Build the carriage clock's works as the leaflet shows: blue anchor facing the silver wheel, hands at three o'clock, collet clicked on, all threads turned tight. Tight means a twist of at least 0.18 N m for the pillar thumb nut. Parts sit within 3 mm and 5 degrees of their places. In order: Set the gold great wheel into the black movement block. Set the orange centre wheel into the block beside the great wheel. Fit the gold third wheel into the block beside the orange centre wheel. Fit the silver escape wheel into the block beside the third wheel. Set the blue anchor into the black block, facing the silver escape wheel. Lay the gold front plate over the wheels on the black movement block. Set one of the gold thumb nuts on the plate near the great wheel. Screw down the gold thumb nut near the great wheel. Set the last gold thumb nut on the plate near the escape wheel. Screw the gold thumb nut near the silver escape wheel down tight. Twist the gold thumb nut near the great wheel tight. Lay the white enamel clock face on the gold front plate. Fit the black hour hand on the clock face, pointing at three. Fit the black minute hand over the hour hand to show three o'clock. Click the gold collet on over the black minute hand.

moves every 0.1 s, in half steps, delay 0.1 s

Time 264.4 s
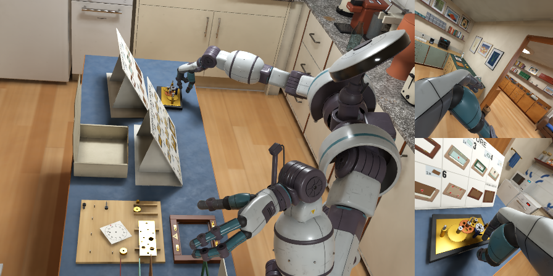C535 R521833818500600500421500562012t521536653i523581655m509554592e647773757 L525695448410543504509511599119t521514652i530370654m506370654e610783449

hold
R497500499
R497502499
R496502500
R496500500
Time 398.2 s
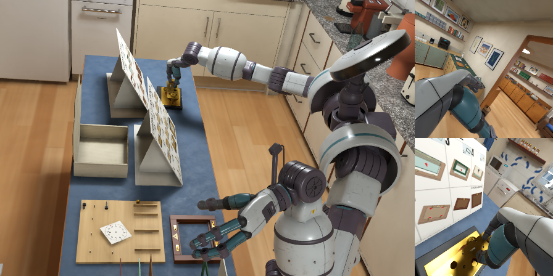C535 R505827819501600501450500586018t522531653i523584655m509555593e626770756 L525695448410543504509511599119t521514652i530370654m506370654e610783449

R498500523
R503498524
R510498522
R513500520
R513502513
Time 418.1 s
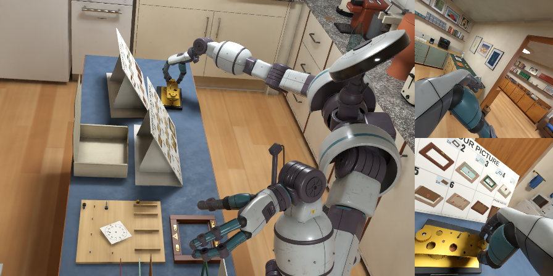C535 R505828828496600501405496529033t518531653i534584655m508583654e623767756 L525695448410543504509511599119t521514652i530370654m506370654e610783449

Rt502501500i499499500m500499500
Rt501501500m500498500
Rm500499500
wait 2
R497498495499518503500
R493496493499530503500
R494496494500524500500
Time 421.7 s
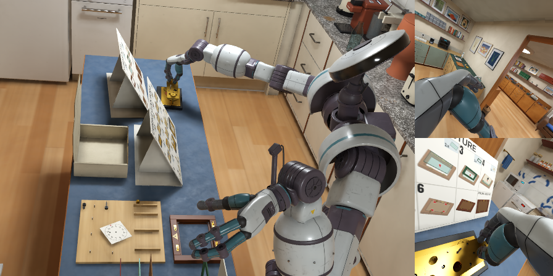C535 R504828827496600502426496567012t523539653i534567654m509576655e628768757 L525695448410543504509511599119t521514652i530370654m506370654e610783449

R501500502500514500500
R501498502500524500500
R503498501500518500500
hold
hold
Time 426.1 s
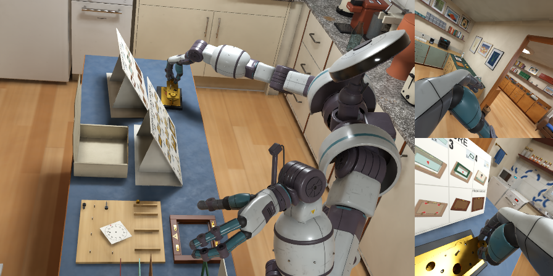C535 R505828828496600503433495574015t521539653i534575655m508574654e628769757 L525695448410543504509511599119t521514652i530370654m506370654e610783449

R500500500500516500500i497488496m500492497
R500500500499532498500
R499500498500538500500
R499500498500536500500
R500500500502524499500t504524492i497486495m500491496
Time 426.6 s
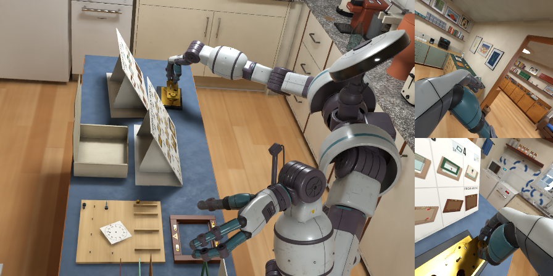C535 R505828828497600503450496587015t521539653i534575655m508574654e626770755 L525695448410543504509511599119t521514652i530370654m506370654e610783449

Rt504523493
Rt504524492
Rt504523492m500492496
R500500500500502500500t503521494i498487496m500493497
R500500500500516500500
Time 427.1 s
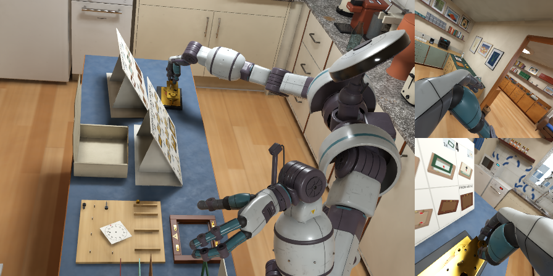C535 R505828828497600504457495590015t521539653i534575655m509574654e624771754 L525695448410543504509511599119t521514652i530370654m506370654e610783449

R500500500500530500500t503521493
R500500500500536500500
R499500498500536500500t503524492i497486495m499491496
R499500498499524498500t503523493i497487495m499492497
Rt504525491i497485494m499491496
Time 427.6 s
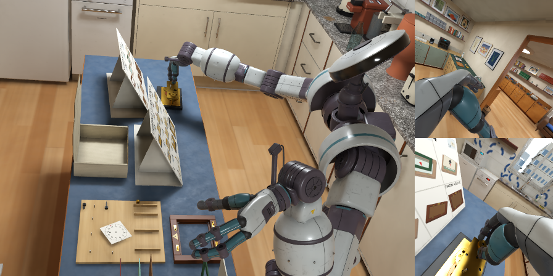C535 R505828828498600504482496598015t521539653i535575655m509574654e618773752 L525695448410543504509511599119t521514652i530370654m506370654e610783449

Rt504524492i497486495
Rt504521494i497487496m500493497
R500500500500502500500t504521493
R500500500500516500500i497487495
R500500500500530500500
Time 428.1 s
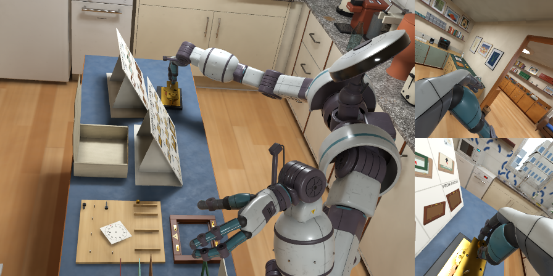C535 R505828828499600504485496599015t522539653i534575655m508574654e616773751 L525695448410543504509511599119t521514652i530370654m506370654e610783449

R500502500500538500500
R500500500500536500500t503524492i497485495m500492497
R500500500502522499500t503522493i497486495
Rt503525491i497484494m500491496
Rt503521493i497487495m500493497
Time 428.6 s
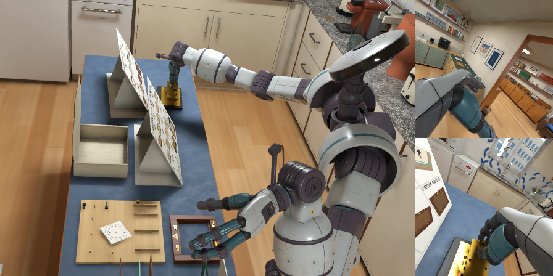C535 R505828828499600504510496599015t521540653i534575655m509574654e607774747 L525696448410543504509511599119t521514652i530370654m506370654e610783449

hold
R500500500500504500500
R500502500500516500500t504522493i497486495m500492497
R501502502500530500500t503521493m500493497
R501502502499538498500
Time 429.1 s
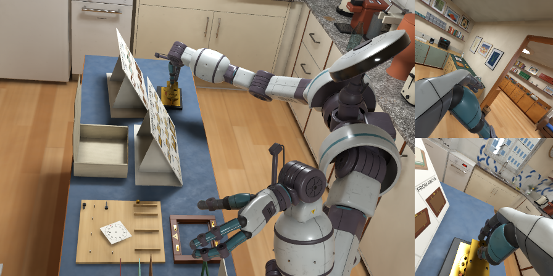C535 R505828828499600505518496598015t522539653i534575655m509574654e605774746 L525695448410543504509511599119t521514652i530370654m506370654e610783449

R500502500499536498500
R500502500500524500500t503524492i497485495m499492497
Rt503521493i497486495m500494497
Rt504524492i497485495m500492497
Rt504527490i497483494m500491496
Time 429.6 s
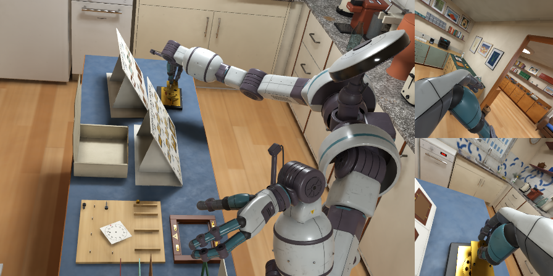C535 R505828828500600504538496592015t522539653i534575655m509573654e594771741 L525696448410543504509511599119t521514652i530370654m506370654e610783449

Rt503522493i497487496m499493497
Rt501507498i499496499m500498499
Rt500499500i499500500m500501500
Ri500501500
Rt500499500m500501500
Ri500501500m500501500
Rt500498500i500503499m500504500
Rt499494500i499507499m500508500
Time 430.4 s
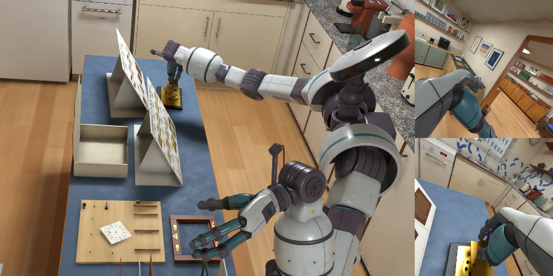C535 R505828828500600504538496592019t522537653i535577655m509575654e595771741 L525695448410543504509511599119t521514652i530370654m506370654e610783449

Rt499493500i499507499m500508500
Rt499493500i499504500m500505501
hold
Ri500499500
Ri500499500
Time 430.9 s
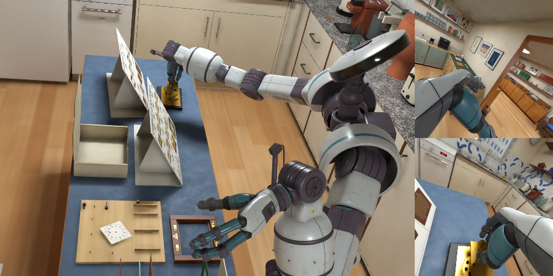C535 R505828828500600504538496592033t521530653i534584654m509584655e595771741 L525695448410543504509511599119t521514652i530370654m506370654e610783449

hold
hold
R500500500502484499500t500499501
R500500500502468499500t500500501e548510524
R504500502500462500500
R503502501500462500500t499501500
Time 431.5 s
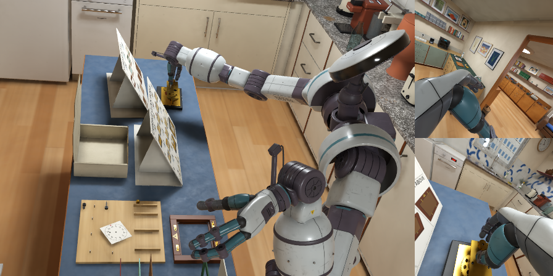C535 R505828828500600505525495597033t522530654i534583654m509584655e599772743 L525695448410543504510511599119t521514652i530370654m506370654e610783449

R501502502500462500500t499502500
R500500500500460500500
R500500500500460500500
R501500502498462501500
R501500502498462501500
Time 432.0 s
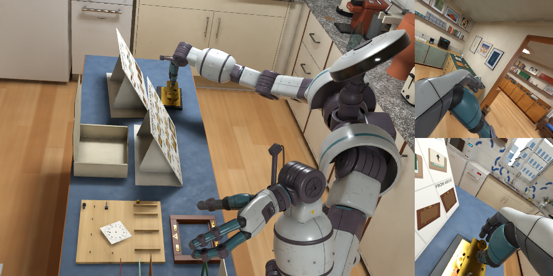C535 R505828828500600505490495599031t521532654i534583654m509584655e613773749 L525695448410543504510511599119t521514652i530370654m506370654e610783449

R501500502501460502500t500500499
R500500500501460502500t500501499
R501500502498462501500
R501500502498462501500
R499498503499460503500e531484518
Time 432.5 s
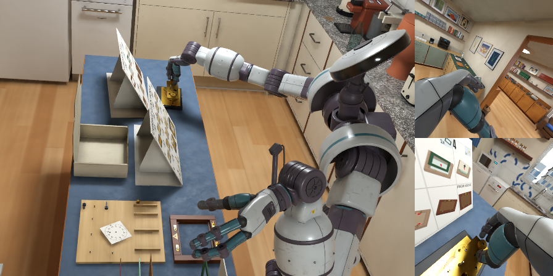C535 R505828828498600504457496590030t521533653i534583654m509584655e622772753 L525695448410543504510511599119t521514652i530370654m506370654e610783449

R501498502501460502500
R501500502498462501500
R500500500498462501500
R499500503498464501500
R499498503500476500500
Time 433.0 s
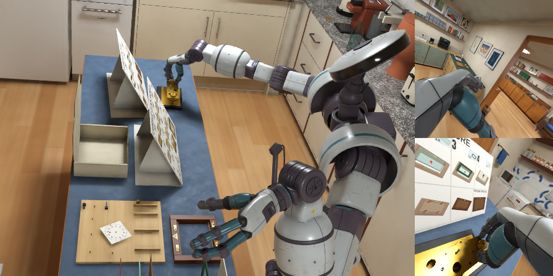C535 R505828828497600503429496570030t521533653i534583654m509584655e628769757 L525695448410543504509511599119t521514652i530370654m506370654e610783449

Rt500499501
R500500500
hold
Rt500502500i500499500m500498500
Rt500506500i500496501m500495500
Rt500506500m500495500
Rt500506500i500495500m500495500
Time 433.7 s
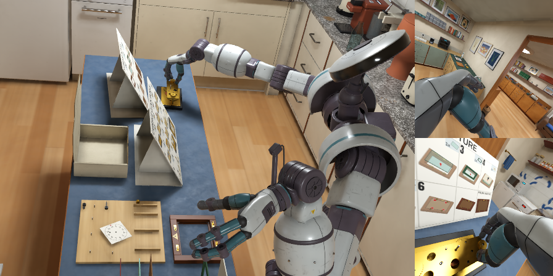C535 R505828828497600503424496565027t521534654i534582655m509582655e628768757 L525695448410543504509511599119t521514652i530370654m506370654e610783449

Rt500505500i500493500m500495500
Rt500500499i500493500m500495500
Rt500502499i500498499m500499499
Rt501514496i499494497m500495497
Rt503526492i498489495m500491495
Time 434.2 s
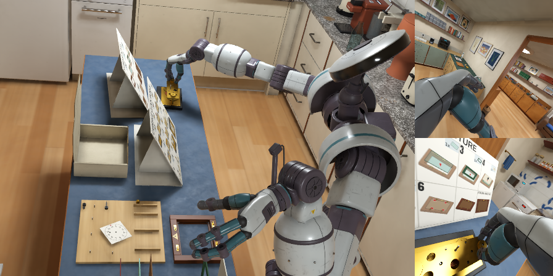C535 R505828828497600503424496565019t521537653i534576656m509576655e628768757 L525695448410543504509511599119t521514652i530370654m506370654e610783449

Rt504533488i497485495m499487494
hold
Rt503530489
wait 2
R500500500498516501500
R500500500499530503500
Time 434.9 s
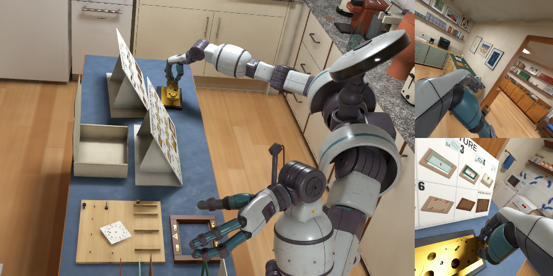C535 R505828828497600502427496568015t521540653i533576655m508575654e628768757 L525695448410543504509511599119t521514652i530370654m506370654e610783449

R500500500501538502500
R500498500502536499500
R498498501502524499500
hold
hold
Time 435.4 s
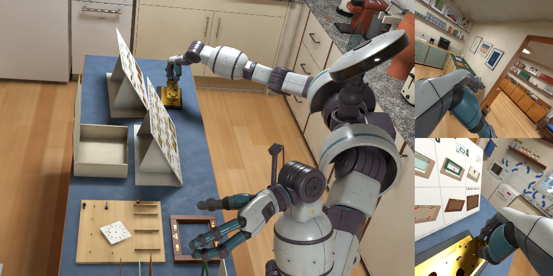C535 R505828828497600503445496584015t520540653i533576655m508575654e626770756 L525695448410543504509511599119t521514652i530370654m506370654e610783449

hold
R501498502500514500500
R501498502500530500500
R500500500500538500500
R500498500500536500500
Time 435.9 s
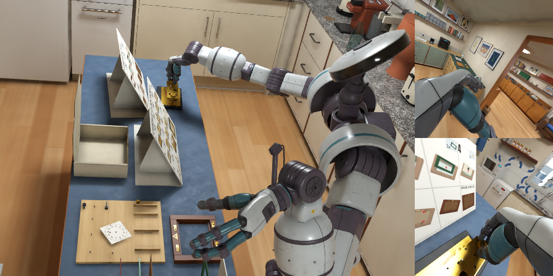C535 R505828828497600503457496590015t520540653i533576655m508575654e625771755 L525695448410543504509511599119t521514652i530370654m506370654e610783449

R501498502500524500500
hold
hold
R501500502501514497500
R501500502501524497500
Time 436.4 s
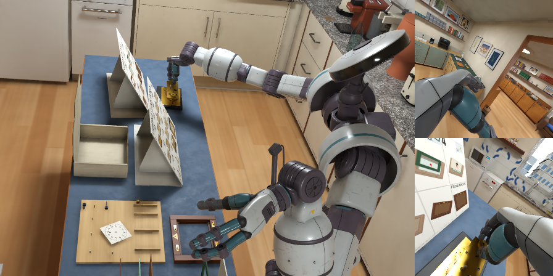C535 R505828828497600504471496596015t520540653i533576655m508575654e621773753 L525695448410543504509511599119t521514652i530370654m506370654e610783449

R500500500500520500500
hold
hold
hold
R501500502499512498500t505530488i498484494m500488495
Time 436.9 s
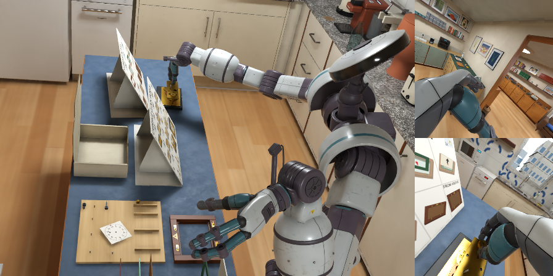C535 R505828828498600504483496598015t520540653i534576655m508575654e617774751 L525695448410543504509511599119t521514652i530370654m506370654e610783449

R501500502499524498500e473496491
R500500500502520499500
R500500500502508499500t505527490i497486495m500490496
Rt506530489i496485494m499488495
hold
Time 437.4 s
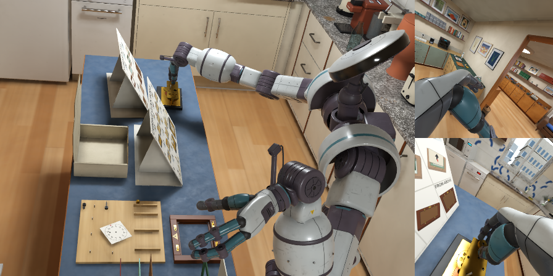C535 R505828828499600504495496600014t520541653i535575655m509575654e613773750 L525696448410543504509511599119t521514652i530370654m506370654e610783449

R501500502500502500500
R501500502500512500500m500489495
R501500502500522500500
R500500500500520500500
hold
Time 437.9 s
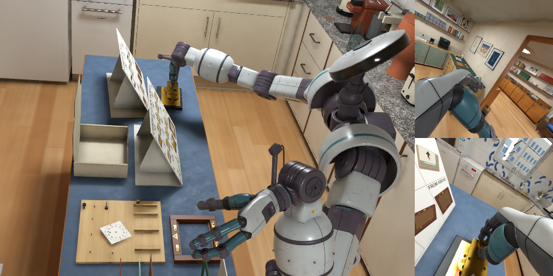C535 R505828828499600504506496600014t521541653i534576654m508574654e609773748 L525696448410543504509511599119t521514652i530370654m506370654e610783449

Rt505527490i497485495m500491496
Rt506529490m500490496
R501500502500502500500t506530488i497484494
R501500502499512498500t506530489
R501500502499522498500
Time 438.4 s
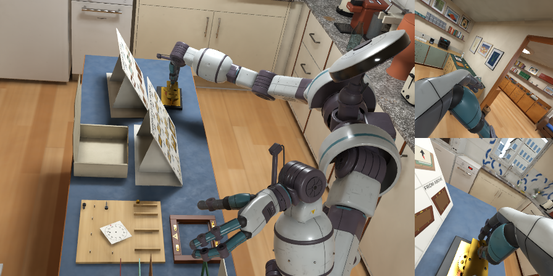C535 R505828828499600504508496600014t521541653i534576655m508574654e608773747 L525695448410543504509511599119t521514652i530370654m506370654e610783449

R500500500500520500500
Rt505527490i497485495m500491496
R501500502t504521493i497488496m500494497
Rt505524492i497486496m500492497
R501500502500502500500t505529489i496484494m500490495
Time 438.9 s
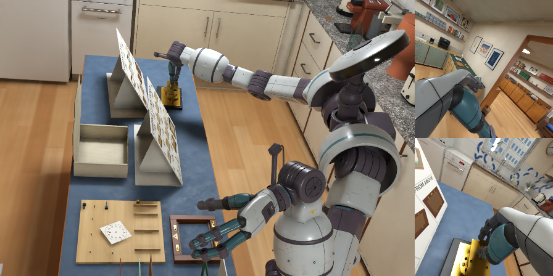C535 R505828828499600504519496598014t521540653i535576655m508574654e604773745 L525695448410543504509511599119t521514652i530370654m506370654e610783449

R501500502500512500500t506530489i496483494
R500500500500524500500
R500500500499520498500
Rt505528490i497485494m499491496
Rt504521493i497488496m500494498
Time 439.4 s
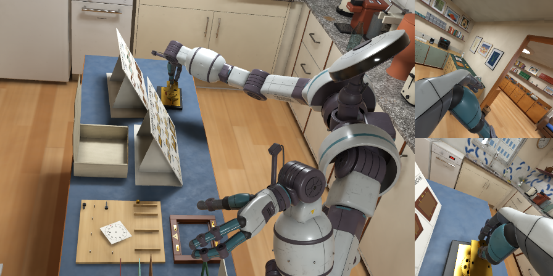C535 R505828828500600503531497595014t521540653i534576655m509574654e598771743 L525696448410543504509511599119t521514652i530370654m506370654e610783449

Rt505524492i497486495m500492497
R503500501502502499500t505529489i497484494m500490496
R501500502500512500500t505530489i497483494
R500502500500520500500
R500500500500516500500
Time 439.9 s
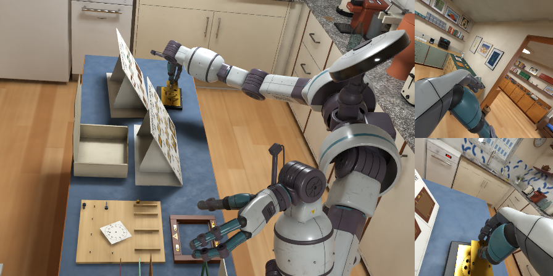C535 R505828828500600503536497593014t521540653i534576655m509574654e597771742 L525695448410543504509511599119t521514652i530370654m506370654e610783449

Rt506527490i497484494m499491496
Rt505521493i497487496m500494498
Rt505524492i497486495m500493497
Rt504520494i498489496m500494498
Rt501507498i499496499m500498499
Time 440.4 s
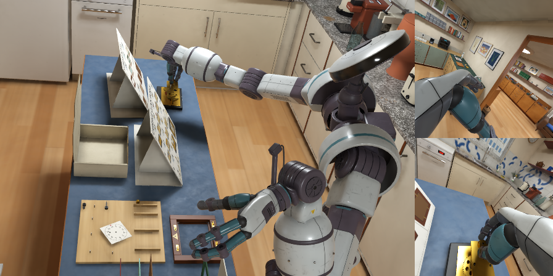C535 R505828828501600504540496592016t521539653i535576655m509574654e593770741 L525695448410543504509511599119t521514652i530370654m506370654e610783449

Rt499500500i500501500m499500500
Rt500499500m500501500
Ri500501500
Rt500500499i500501500m500501500
R500502500t500498500i500503500m500504500
Rt500495500i499506500m500508500
Rt500494499m500506500
Rt501495500i499502500
Rt501497500
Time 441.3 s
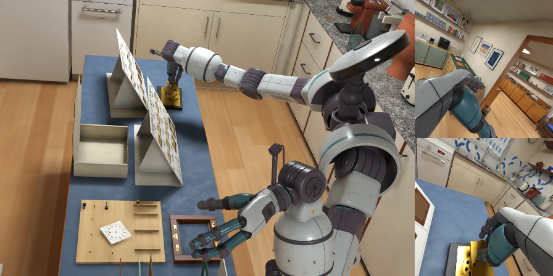C535 R505828828501600504540496592028t521534653i534583655m508582654e593770741 L525695448410543504509511599119t521514652i530370654m506370654e610783449

Rt501500500m501501500
hold
Rt500501500
hold
Rt500501501
Rt500501501
R500500500500498500500
R501502502500484500500t500501500
R501502502500470500500
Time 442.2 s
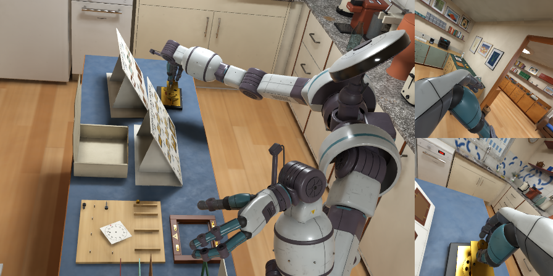C535 R505828828501600504540496592030t522533654i533583655m509583654e594770741 L525695448410543504509511599119t521514652i530370654m506370654e610783449

R504500502502462499500
R501500502500460500500
R501500502500460500500
R500500500501462502500e558500527
R500500500501462502500
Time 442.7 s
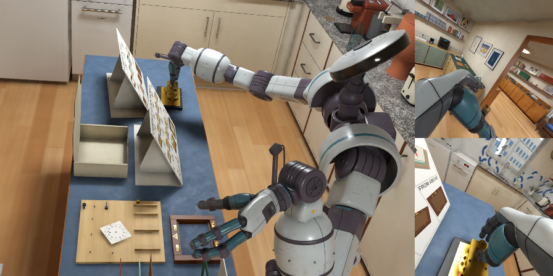C535 R505828828500600504509496599029t522534654i533583655m509583654e606774746 L525695448410543504510511599119t521514652i530370654m506370654e610783449

R500500500498460501500
R500500500498460501500
R501500502499460503500
R501500502499460503500
R501498502498460501500
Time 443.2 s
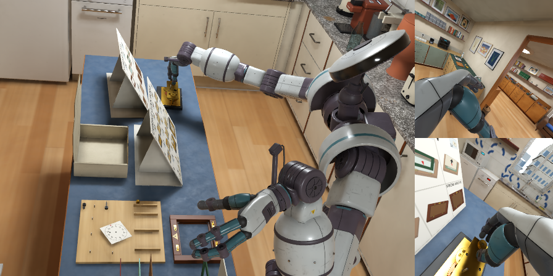C535 R505828828499600504475496597029t522534654i533583655m509583654e619772752 L525695448410543504510511599119t521514652i530370654m506370654e610783449

R501500502500460500500
R501500502501460502500
R501500502499462503500
R500500500498462501500
R501500502498460501500t499499500
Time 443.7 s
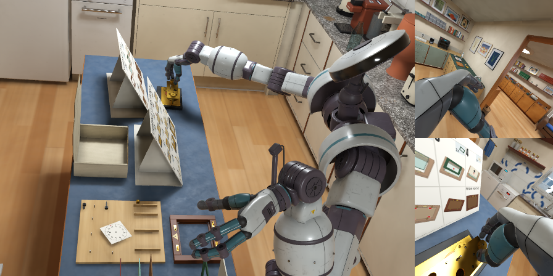C535 R505828828497600503440496580029t522534654i533583655m509583654e627769756 L525695448410543504510511599119t521514652i530370654m506370654e610783449

R501500502499460503500
R501500502501460502500
R501500502500464500500
R501500502498476501500
hold
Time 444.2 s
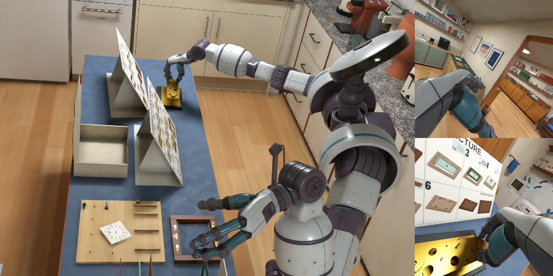C535 R506828828496600503418496557029t521533653i533583655m509583654e629768757 L525695448410543504509511599119t521514652i530370654m506370654e610783449

hold
hold
Rt500504500i500495500m500497501
Rt500506500i500494500m500496501
Ri500494500m500495500
Rt500505500i500494500m500494500
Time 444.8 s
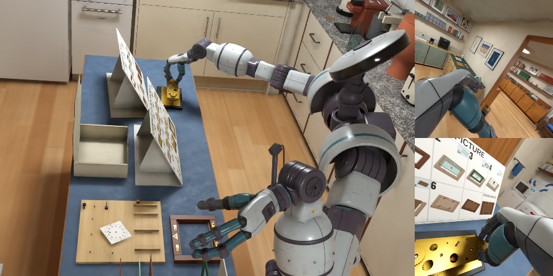C535 R506828828496600502416495554023t521536654i533579655m509581655e629768757 L525695448410543504509511599119t521514652i530370654m506370654e610783449

Rt500500499i500499500m500494500
Rt501506499i500496499m500497499
R500500500t502517495i499491497m499493496
Rt503528491i498486495m499489494
Rt502522493i498488496m499491496
Rt503522493
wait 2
R498498501500512500500
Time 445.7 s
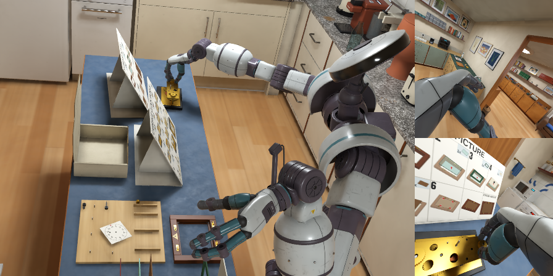C535 R506828828496600501416495554015t521540653i534575655m509576654e629768757 L525695448410543504509511599119t521514652i530370654m506370654e610783449

R498498501500522500500
R500500500500528500500t503524492i497487496m500491497
R500500500500528500500t504526491i497486495m500490496
R498500501502528499500t505529489i497485494m500488495
R498500501502528499500t506531488i497484494
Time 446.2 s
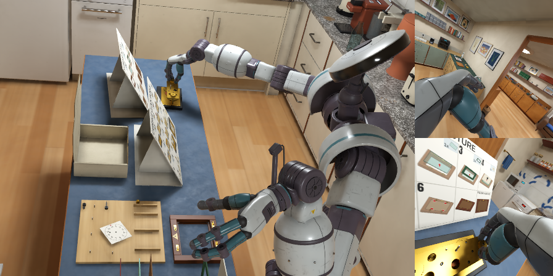C535 R505828828496600502427496568015t520540653i534575655m509576654e629768757 L525695448410543504509511599119t521514652i530370654m506370654e610783449

R500498500500528500500t506528490i497486495m499489495
R501500502500530500500t506531488i497485494m499488494e489502498
R501500502500530500500t506528490i497486495m499489495
R501498502500528500500t505523492i497488496m499491496
R498500501500528500500t506526491i496487496m499490496
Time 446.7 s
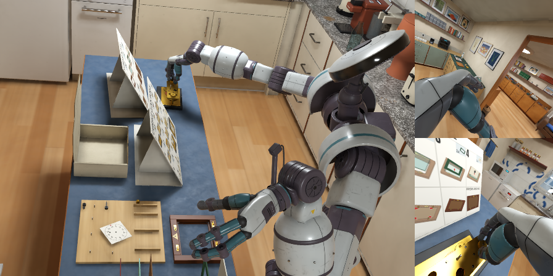C535 R505828828497600503446496584014t520540653i535574654m509575654e626770756 L525695448410543504509511599119t521514652i530370654m506370654e610783449

R499500503502528499500t506529489i496485495m499489495
R501500502502528499500t507531488i496485494m500488494
R501500502500528500500m500488495
R502500503499528498500i497485494
R504500502501528497500
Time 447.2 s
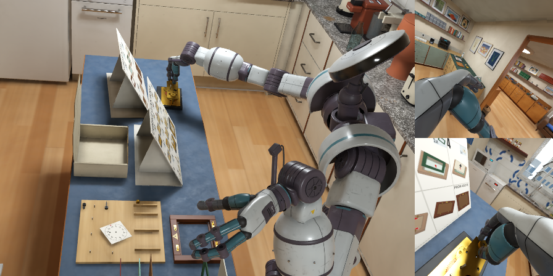C535 R505828828497600503468496595014t520540653i534574655m509576654e621772753 L525695448410543504509511599119t521514652i530370654m506370654e610783449

R504500502501530497500
R504500502500528500500
R504500502500522500500
R504500502502516499500
R504500502501512497500
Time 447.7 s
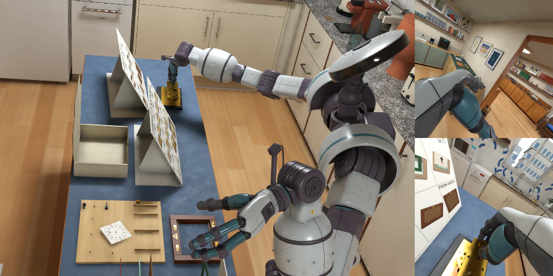C535 R505828828498600504491496600014t519541653i535574654m509576654e614773750 L524696448410543504509511599119t521514652i530370654m506370654e610783449

R504500502499510498500t510530489m499486494
R504500502499510498500
R500500500500498500500
hold
R503500501
